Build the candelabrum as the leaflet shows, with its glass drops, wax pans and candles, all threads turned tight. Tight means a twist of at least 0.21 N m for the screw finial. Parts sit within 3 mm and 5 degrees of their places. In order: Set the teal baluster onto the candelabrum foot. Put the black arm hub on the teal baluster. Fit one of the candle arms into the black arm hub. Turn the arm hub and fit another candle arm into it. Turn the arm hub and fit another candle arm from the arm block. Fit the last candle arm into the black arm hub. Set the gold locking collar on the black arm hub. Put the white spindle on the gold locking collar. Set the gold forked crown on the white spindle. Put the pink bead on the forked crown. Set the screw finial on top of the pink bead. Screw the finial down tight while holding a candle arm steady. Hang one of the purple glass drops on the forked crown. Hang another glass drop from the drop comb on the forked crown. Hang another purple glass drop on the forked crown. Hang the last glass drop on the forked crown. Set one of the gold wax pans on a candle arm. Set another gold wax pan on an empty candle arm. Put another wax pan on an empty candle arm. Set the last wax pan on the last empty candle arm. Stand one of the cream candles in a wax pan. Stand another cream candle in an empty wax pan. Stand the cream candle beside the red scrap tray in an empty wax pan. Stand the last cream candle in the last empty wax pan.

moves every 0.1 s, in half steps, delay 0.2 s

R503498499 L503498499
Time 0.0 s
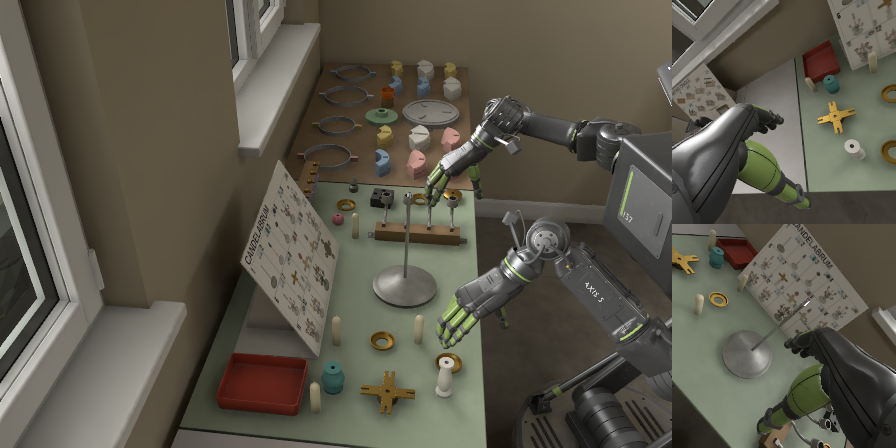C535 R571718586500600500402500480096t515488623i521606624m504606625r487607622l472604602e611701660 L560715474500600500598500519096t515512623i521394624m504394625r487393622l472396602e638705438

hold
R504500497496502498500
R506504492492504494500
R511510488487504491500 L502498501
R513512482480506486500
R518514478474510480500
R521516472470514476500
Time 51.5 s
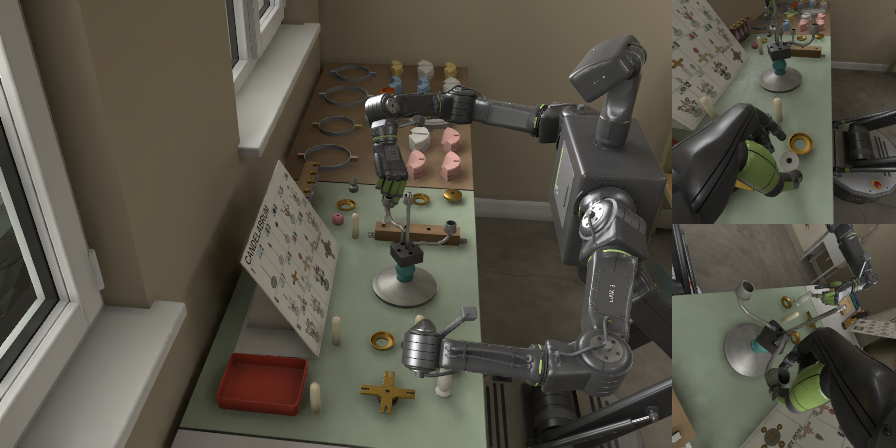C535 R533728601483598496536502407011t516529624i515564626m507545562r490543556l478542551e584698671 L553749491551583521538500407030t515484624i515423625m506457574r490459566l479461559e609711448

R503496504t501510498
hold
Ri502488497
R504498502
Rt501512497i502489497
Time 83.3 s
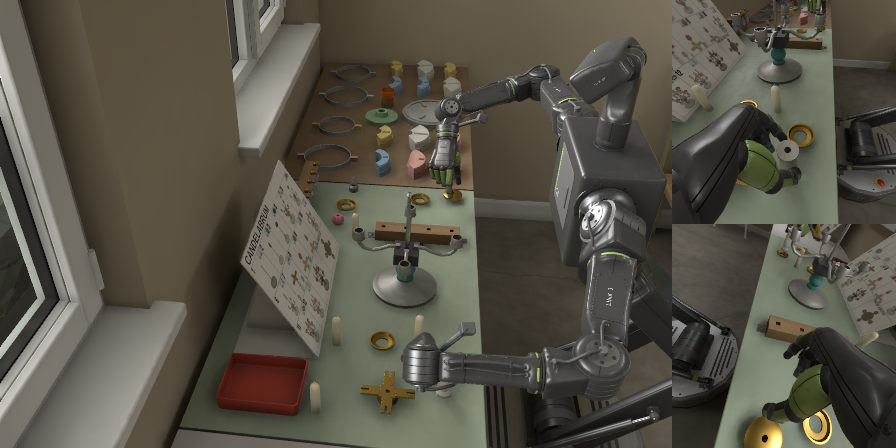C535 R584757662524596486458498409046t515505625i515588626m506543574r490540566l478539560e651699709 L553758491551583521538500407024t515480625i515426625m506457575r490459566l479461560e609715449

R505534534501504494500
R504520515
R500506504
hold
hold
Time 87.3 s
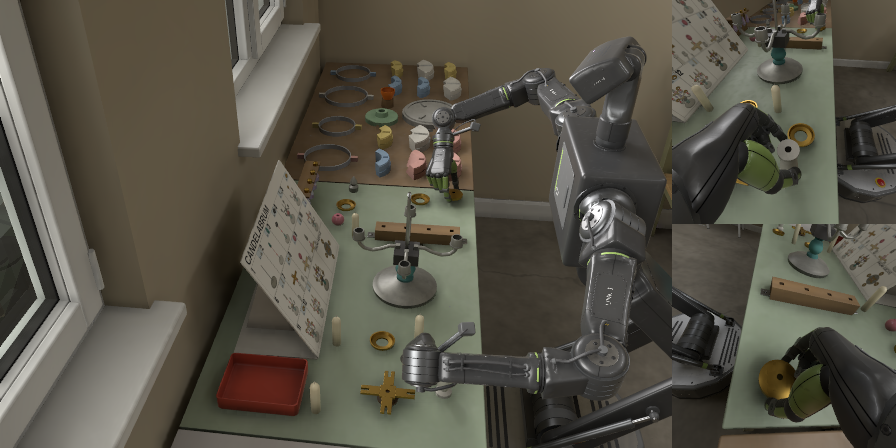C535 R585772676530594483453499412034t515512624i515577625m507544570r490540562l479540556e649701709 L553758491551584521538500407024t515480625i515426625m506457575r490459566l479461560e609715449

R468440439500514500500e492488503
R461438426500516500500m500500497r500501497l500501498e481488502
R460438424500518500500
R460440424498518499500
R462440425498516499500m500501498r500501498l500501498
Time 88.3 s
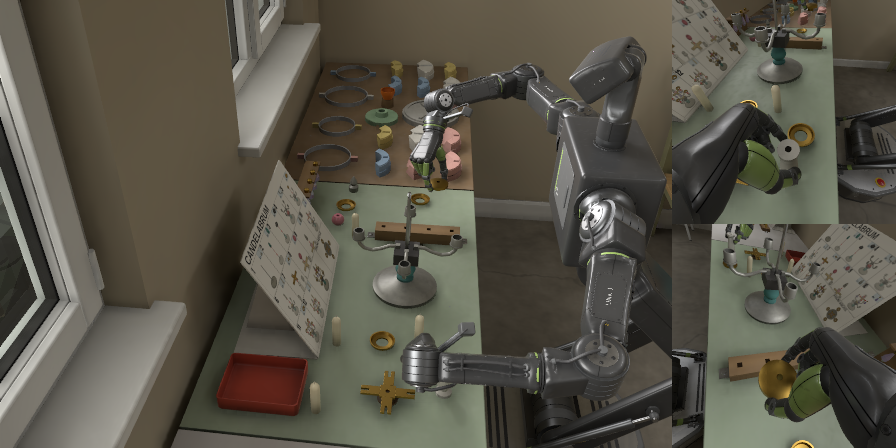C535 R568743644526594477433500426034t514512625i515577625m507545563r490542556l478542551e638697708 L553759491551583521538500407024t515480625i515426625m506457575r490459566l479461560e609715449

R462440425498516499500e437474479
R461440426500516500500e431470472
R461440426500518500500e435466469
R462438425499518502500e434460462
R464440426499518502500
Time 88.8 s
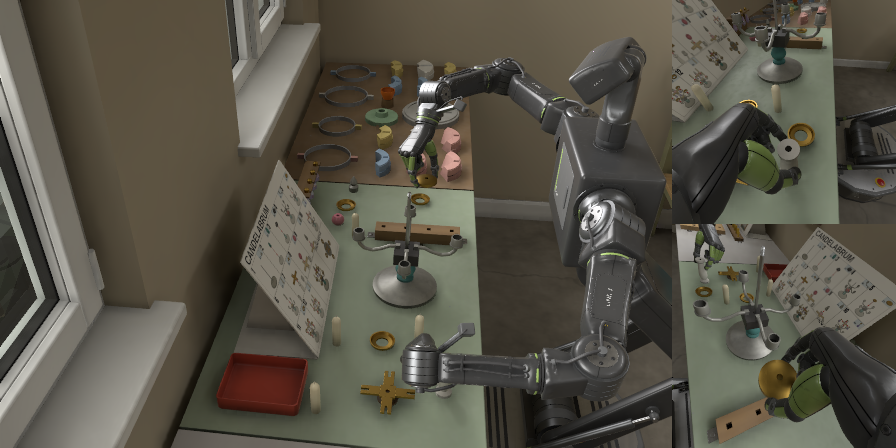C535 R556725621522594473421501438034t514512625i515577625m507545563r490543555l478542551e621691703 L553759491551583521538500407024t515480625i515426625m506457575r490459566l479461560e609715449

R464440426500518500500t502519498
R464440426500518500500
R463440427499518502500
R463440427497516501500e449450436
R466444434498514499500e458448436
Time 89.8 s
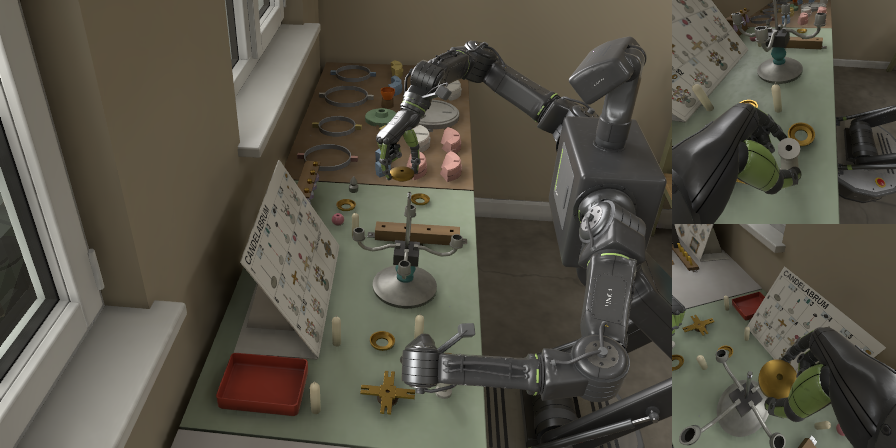C535 R537699585514594469408501462034t515512625i515577625m507545563r490543555l478542551e593669676 L553759491551583521538500407024t515480625i515426625m506457575r490459566l479461560e609715449

hold
hold
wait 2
R505498503
R506498505
hold
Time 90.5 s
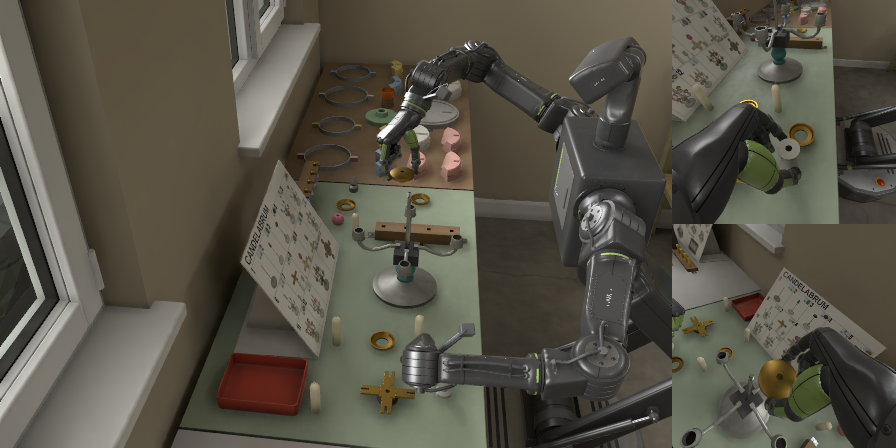C535 R537699584514594468407501462034t515512625i515577625m507545563r490543555l478542551e592668675 L553759491551583521538500407024t515480625i515426625m506457575r490459566l479461560e609715449

hold
hold
R511500479
R520502456
R521506454
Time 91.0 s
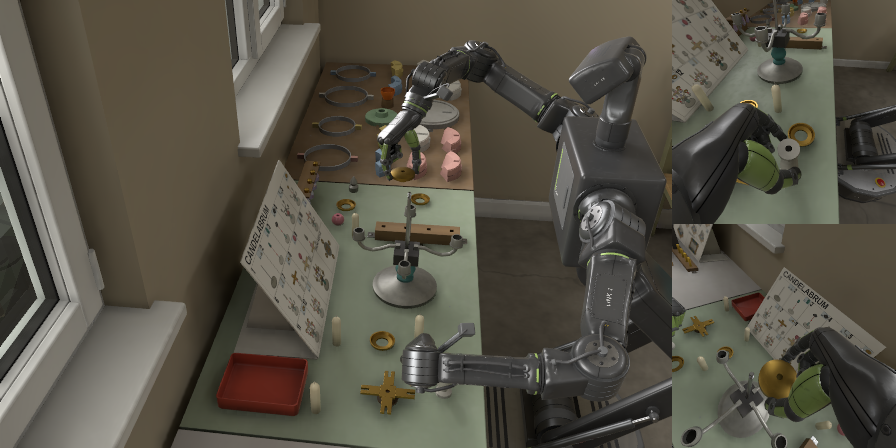C535 R538699585514594468407501462034t515512625i515577625m507545563r490543555l478542551e593668675 L553759491551583521538500407024t515480625i515426625m506457575r490459566l479461560e609715449

R514508467
R509508487
R505506498
R503504504
R502504501
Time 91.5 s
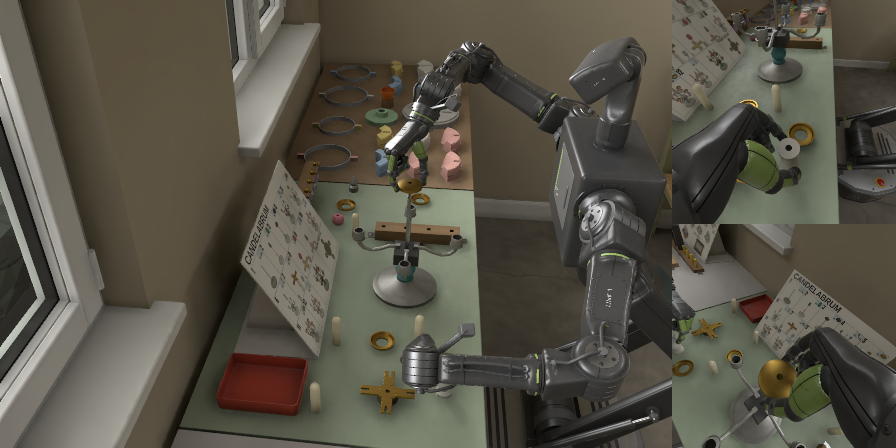C535 R541702575514594468407501462034t515512625i515577625m507545563r490543555l478542551e590667670 L553759491551583521538500407024t515480625i515426625m506457575r490459566l479461560e609715449

R502504501t503519498i501482497
R504504502
hold
hold
hold
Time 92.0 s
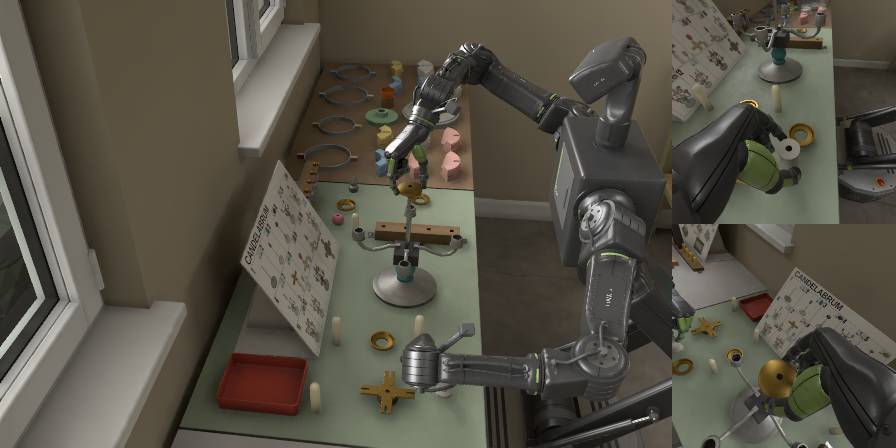C535 R541703575514594468407501462034t516512625i515577625m507545563r490543555l478542551e589668671 L553759491551583521538500407024t515480625i515426625m506457575r490459566l479461560e609715449

R502516501t500518497e500502500
R502540501e498510504
R501564503
R501578503
R504586502
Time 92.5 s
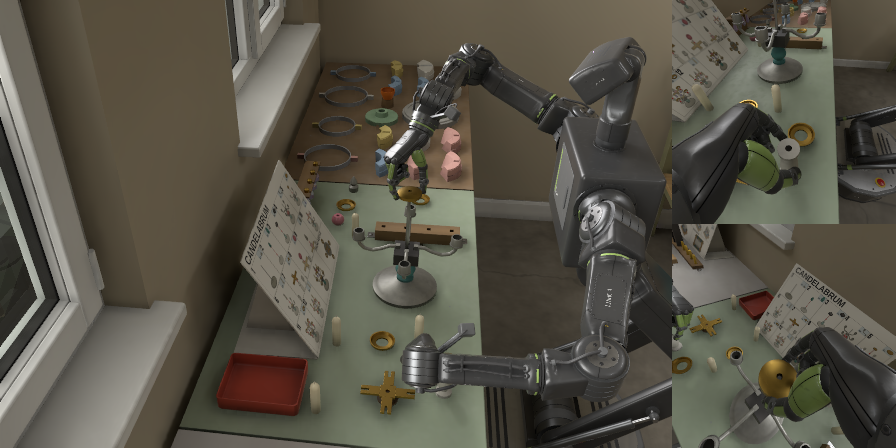C535 R541708575514594468407501462034t516512625i514577625m507545563r490543555l478542551e589669671 L553759491551583521538500407024t515480625i515426625m506457575r490459566l479461560e609715449

R504586502
R504584502e489536499
R501578503e490534497
R502558501e492528498
R504538502t499518498
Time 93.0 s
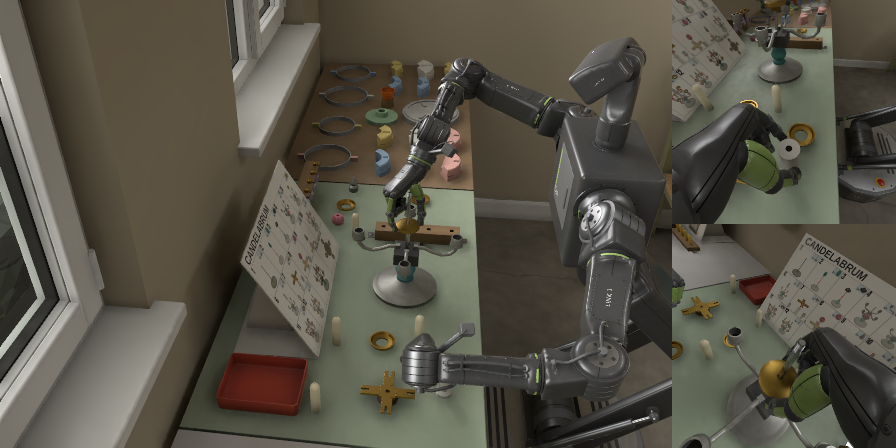C535 R541731575514594468407501462034t516512624i514577625m507545563r490543555l478542551e586679672 L553759491551583521538500407024t515480625i515426625m506457575r490459566l479461560e609715449

R504520502
R501510503
R501502503
hold
hold
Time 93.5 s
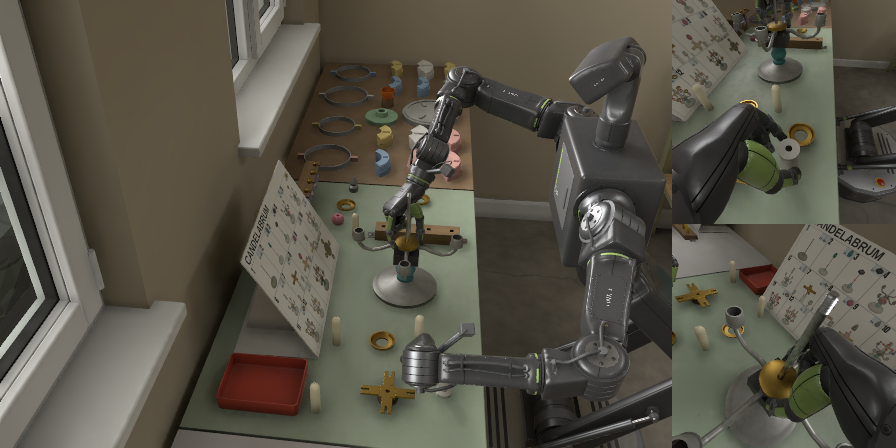C535 R541742575514594468407501462034t514512624i514577625m507545563r490543555l478542551e585685672 L553759491551583521538500407024t515480625i515426625m506457575r490459566l479461560e609715449

hold
R502498501t501509499i502491499 Lt500494500i500504501
Rt499500500i499500500 L501500503
R502496501t500498500i500502500 Lt500494500i500505500
R501494503t500496500i499504500 Lt500495500i500507500
R500480509t501493500i501510500m500499503r500499502l500499501 Lt500495500i500507500
R494464521m500500506r501496504l501497503 L504496502t500495500i500506500
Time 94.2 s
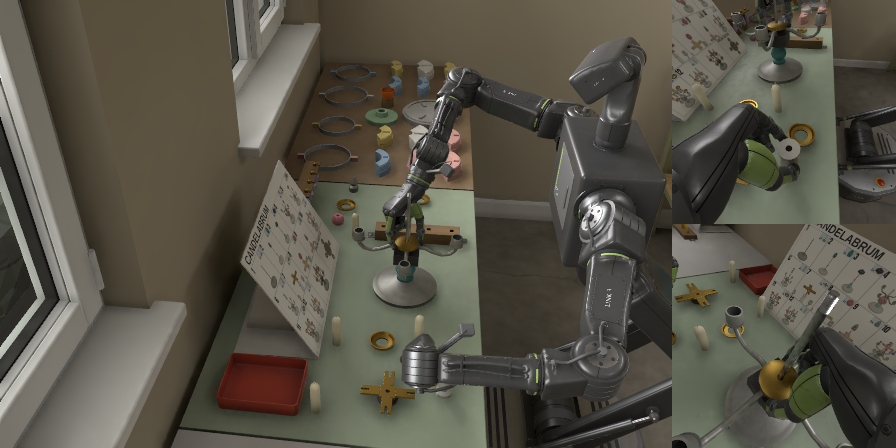C535 R541742575514594468407501462037t513510624i514578625m507545563r490543555l478542551e585685672 L553759491551583521538500407016t515474625i515430626m506457575r490459566l479461560e609715449

R482458549t501499500i501505500m500500506r500499505l500499504 Lt499495500i500507500
R470460577500502500500m500500506r500499503l501499503 Lt500499499i500504499
R460456587496506500500m500499505r500500506l501499506 Lt500492497i501510497m500500499r500500499l500500499
R455454585494510499500m500499504e533494537 Lt502483494i503517494m500500497r500500497l500500497
R453470584494514499500r500500504e528500530 L502496501t503476492i504521492l501500497
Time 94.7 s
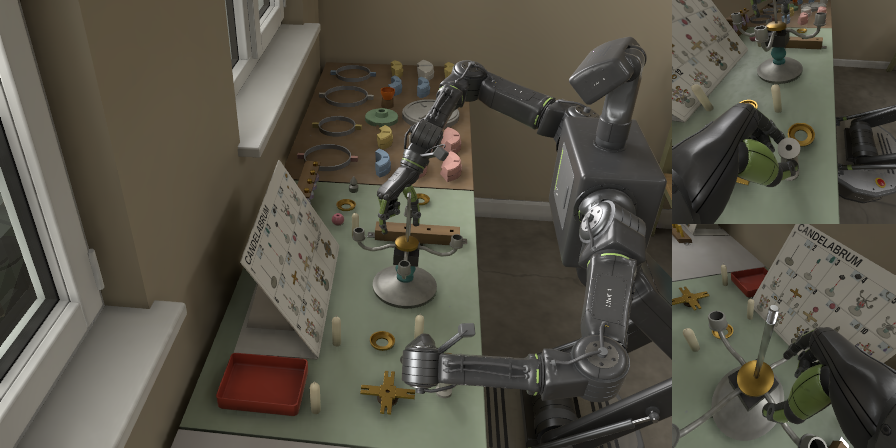C535 R538735582514594468407501463046t515505624i515587626m507544569r490541560l478540554e590682678 L553759491551583521538500407008t515470625i515437627m506457575r490459566l479461560e609715449

R452492586494514499500r500500502e524512528 L502492501m500500497r500500497
R454522587494512499500 L500472504m500500497r500500497l501499497
R457544581494512499500 L499452515t502479493m500500497r500500497
R459556578494514499500 L492438543m500500497r500500497l500500498
R459558578494514499500 L486432567500496500500m500500497r500500497l500500498
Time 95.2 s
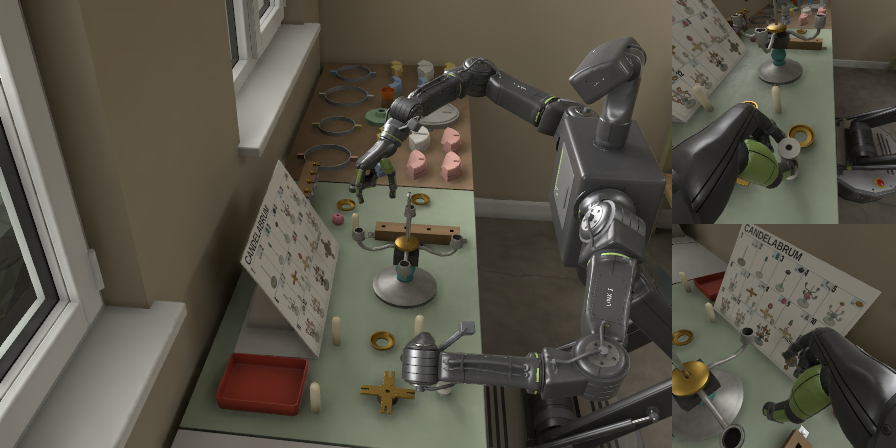C535 R524729608510592461404500473044t515506624i515587626m507543574r490541566l479539559e598685687 L553757491551583521538500407006t515469624i517439626m506456571r490460563l479460556e609714449

R457560577496512500500 L483430579500494500500
R458560575496512500500 L482428580500494500500t503479492m500500497r500499497l500499498
R459558573494512499500 L482430580500496500500
R459558576494512499500 L482430580500496500500t504479493m500500497l500499498
R460558574496512500500e490538488 L482430580500494500500m500499498r499499499
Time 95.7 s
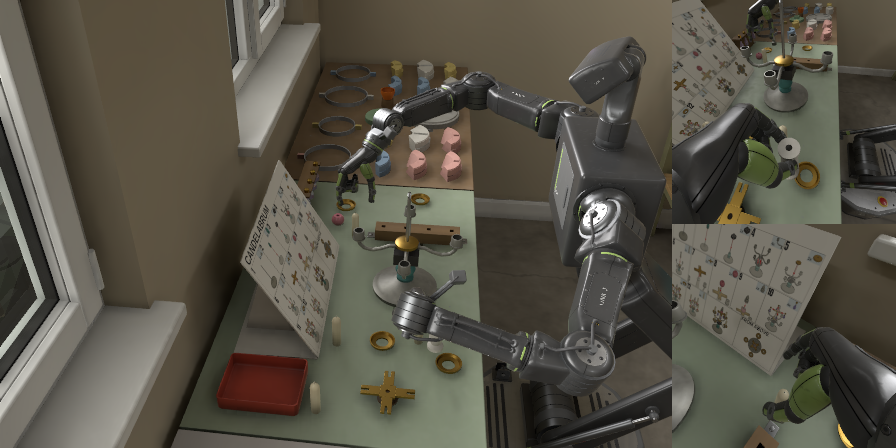C535 R511745628506589455401500485044t515506624i515587626m507543574r490540566l479539559e600697690 L549739508550584522540500409006t515469624i517439626m506456566r490459558l479460553e602715452

R462556570496512500500e488536485 L484428581500494500500e443492536
R472552551496510500500e487536482 L484430580502494501500
R486544529497506501500 L483430579502494501500m500499499r500499499l500499500
R496524512 L483430579500494500500
R501506503 L483428579
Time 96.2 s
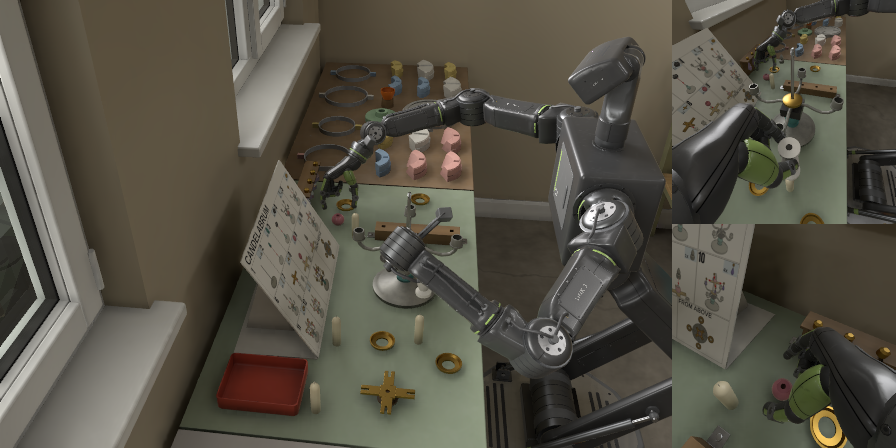C535 R500761646503586450400500495044t515506624i515587626m507543574r490540566l479539559e597707687 L544720530549584524544500410007t516469624i517439626m506455563r490458557l478459551e587715462

L483430579500496500500
L483430579502494501500
L483430579502494501500
L483430579500494500500
L484432577500494500500
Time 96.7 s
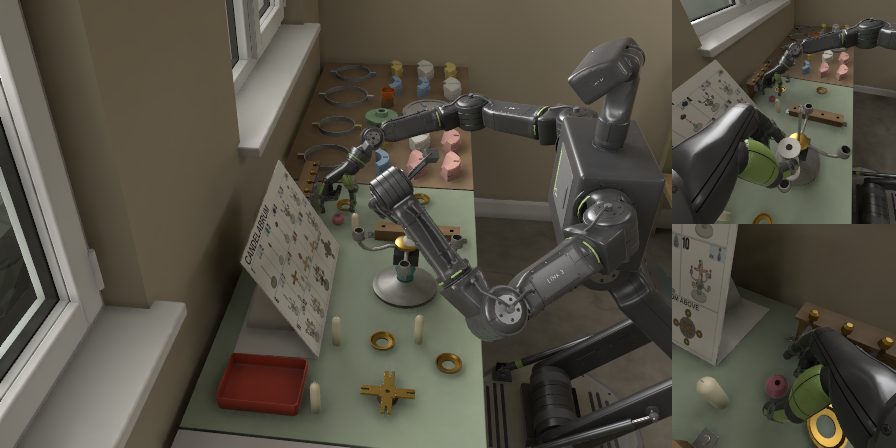C535 R500765647502586449400500496044t515506624i515587626m507543574r490540566l479539559e597710686 L538701552548584526548500412007t516469624i517439626m506455562r490457556l478458551e570708478

L485438569
L493458550
L503478530502498501500
hold
L503496499
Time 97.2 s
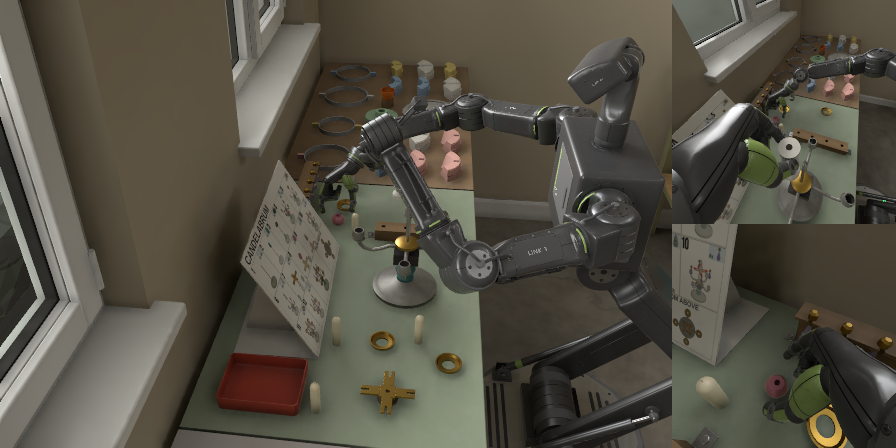C535 R500765648502586449400500496044t515506624i515587626m507543574r490540566l479539559e597710686 L534685571547584527551499414007t516469624i517439626m506455562r490457556l478458551e561696495

hold
hold
hold
hold
R502496496 L504498497t504479492
R501496494 L504498496
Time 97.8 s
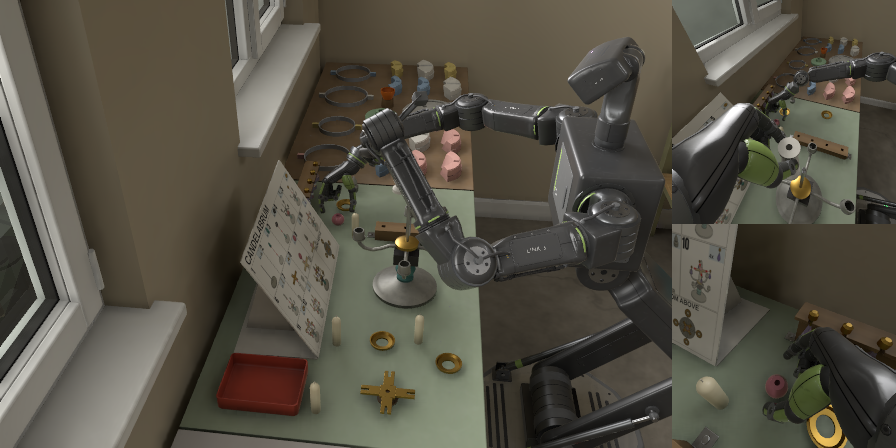C535 R500765647502586449400500496044t515506624i515587626m507543574r490540566l479539559e597710686 L534685573547584528552500415007t516469624i517439626m506455562r490457556l478458551e561696495

hold
hold
hold
L520502510
L533506519
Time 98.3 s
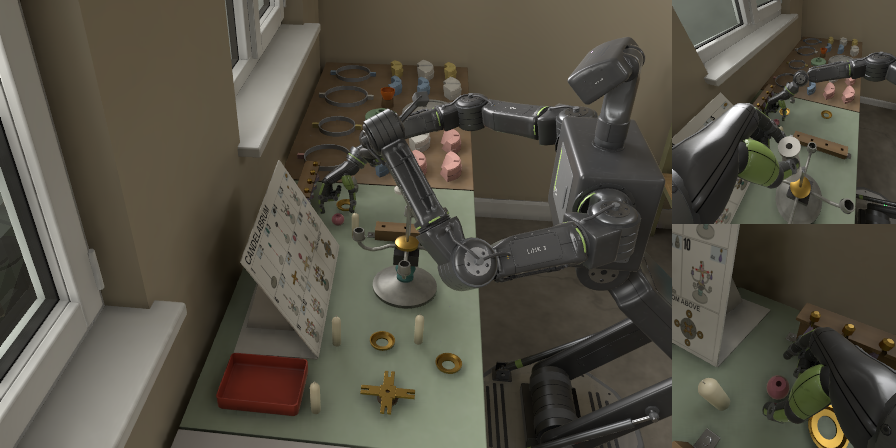C535 R499765647502586449400500496044t515506624i515587626m507543574r490540566l479539559e597710686 L535685573547584528552500415007t518468624i517438626m506455562r490457556l478458551e561696495

L533508519
L523508512
L512508506
L504506500t501479493i502521491
L503506499
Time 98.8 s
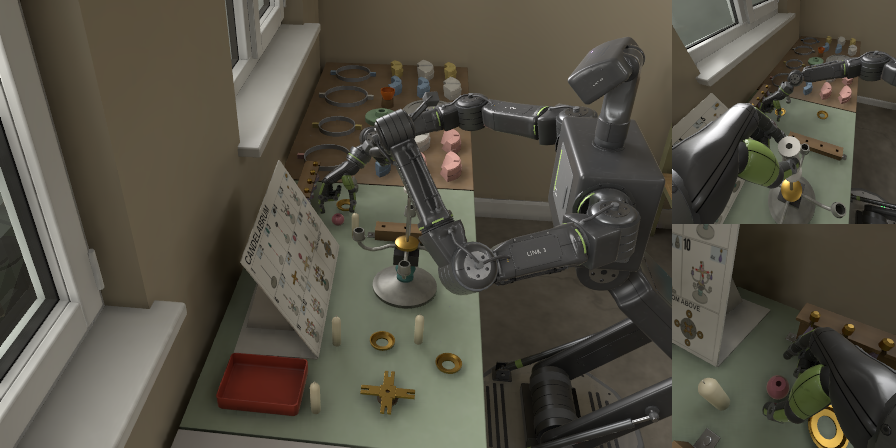C535 R500765647502586449400500496044t515506624i515587626m507543574r490540566l479539559e597710686 L540687576546584528552500415007t518468624i517438626m506455562r490457556l478458551e561698494

L503506499
L503506499e502500496
L501508498
L501508498t499479493i504520493
hold
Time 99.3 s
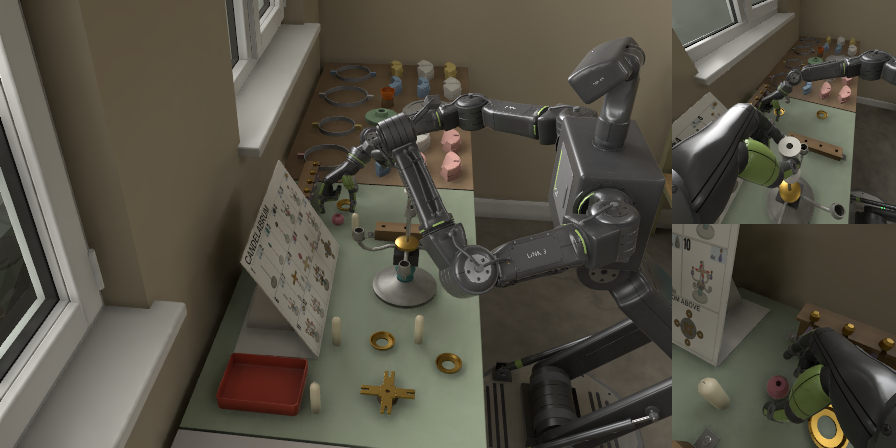C535 R500765647502586449400500496044t515506624i515587626m507543574r490540566l479539559e597709686 L541688577547584529552500415007t519469624i515439625m506455562r490457556l478458551e561699494

hold
hold
L501498498
L503492499t497479493i501521492
L503486499
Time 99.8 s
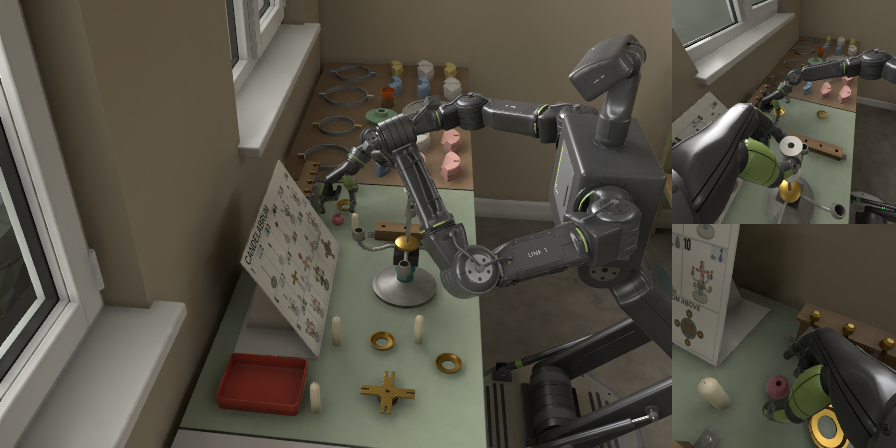C535 R500765647502586449400500496044t515506624i515587626m507543574r490540566l479539559e597709685 L541689577547584529552500415007t520469624i519439626m506455562r490457556l478458551e561699493

L503482499
L503486499t504479493i501521491
R503496499
hold
hold
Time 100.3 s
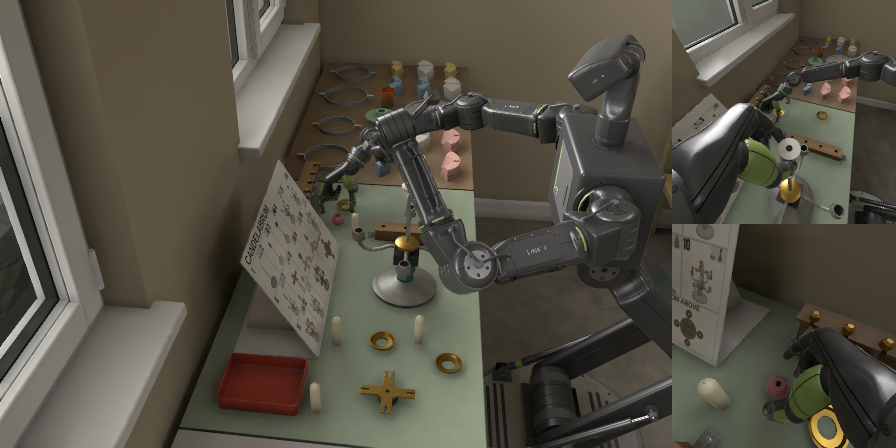C535 R499765647502586449400500496044t515506624i515587626m507543574r490540566l479539559e597709686 L541686577547584528552500415007t514469624i519439626m506455562r490457556l478458551e561697494

L502500492
L504504488
L503506490
L502506496
L501506498
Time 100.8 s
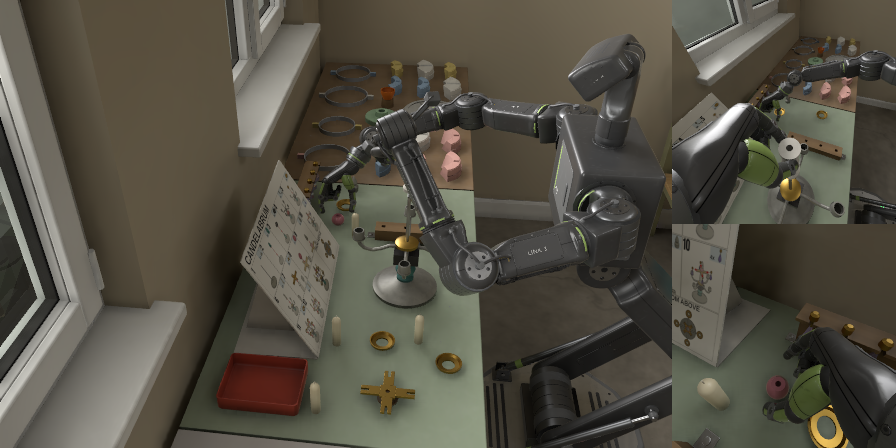C535 R499765647502586449400500496044t515506624i515587626m507543574r490540566l479539559e597709686 L541687576547584528552500415007t516469624i518439626m506455562r490457556l478458551e561698493

L501506498t504478492
L503506499
L504504497
L504502497
hold
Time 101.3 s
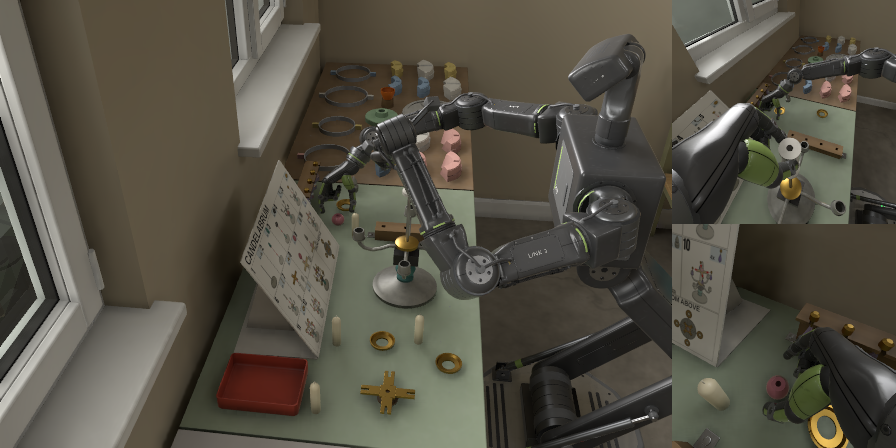C535 R499765647502586449400500496044t515506624i515587626m507543574r490540566l479539559e597709686 L541689575547584528552500415007t516469624i518439626m506455562r490457556l478458551e562699493

Lt505478492
hold
L501502498
L502520501
L501544503
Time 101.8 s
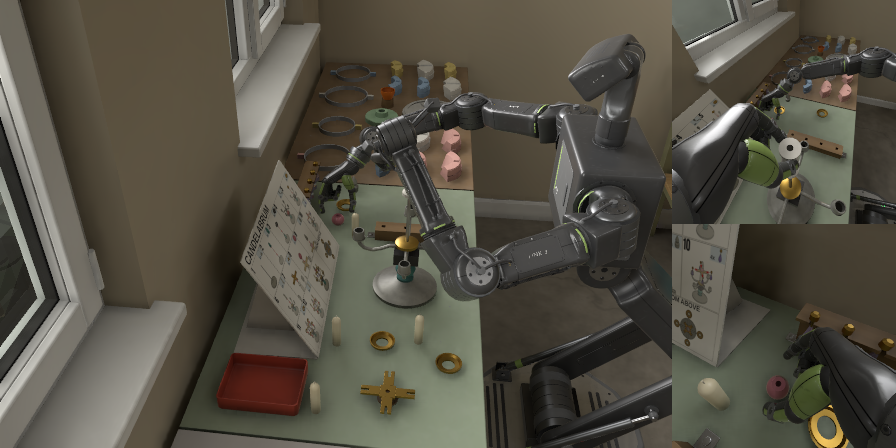C535 R499765647502586449400500496044t515506624i515587626m507543574r490540566l479539559e597709686 L541689575547584528552500415007t517469624i518439626m506455562r490457556l478458551e562700492

L501568503
L502586501
L503594499
L503592499
L503572499
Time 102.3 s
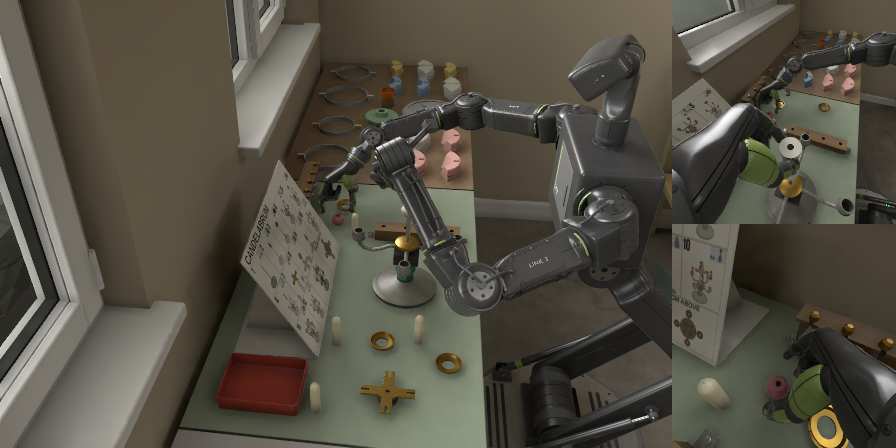C535 R499765647502586449400500496044t515506624i515587626m507543574r490540566l479539559e597709686 L541704576547584528552500414007t518469624i518439626m506455562r490457556l478458551e564709490

L504550497
L503528499
L503514499
hold
hold
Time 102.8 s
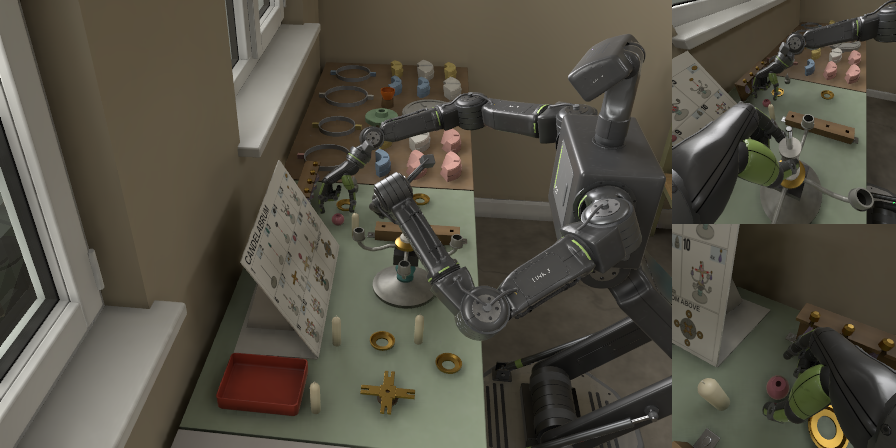C535 R499765647502586449400500496044t515506624i515587626m507543574r490540566l479539559e597709686 L540721576547584528552500414007t518469624i518439626m506455562r490457556l478458551e568719487

L503498499
hold
R503500499t500504500i500496500 Lt503484495i501516494
R503516499 Lt501495499i500506499
R503532499t500504500i500496500 L503496499t500501500i500499500
R503534499t500504500i500496500 Lt500503500i500497500
R504524497t500504500i500495500 L499496497t500505500i500495500
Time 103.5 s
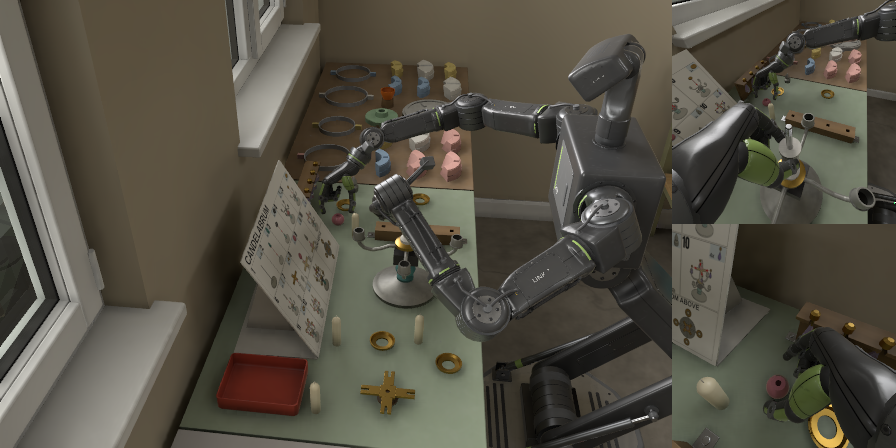C535 R499766647502586449400500496040t515509624i515584626m507543574r490540566l479539559e597710685 L540722576547584529552500414008t518469624i518438626m506455562r490457556l478458551e568719487

R504510497t500504500 L486490488t499516499i500483499m500501505r500500503l501502503
Rt501500500i500499500 L469484473t498516500i498483500m500501506r500501504l500501503
Rt501506499i501493499r500500499 L457488447498500504500m500500506r500502507l500501504e501478485
Rt500501500i500499500r500499500 L455500421496500507500i498496500m500500506r500501504l500501502
Rt500506499i500494499r500500499 L470514404495500511500t499501500m500501505r500499503l501502504
